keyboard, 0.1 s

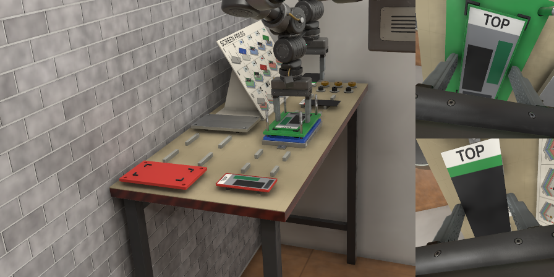R 299 437 1703, 0 100 0, -90 0 43, 67. L 211 514 1516, 0 100 -1, -90 1 43, 81. Base. Camera 569, -3 35 94, 100 9 0

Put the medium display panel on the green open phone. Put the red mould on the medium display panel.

R> x2 L> r12
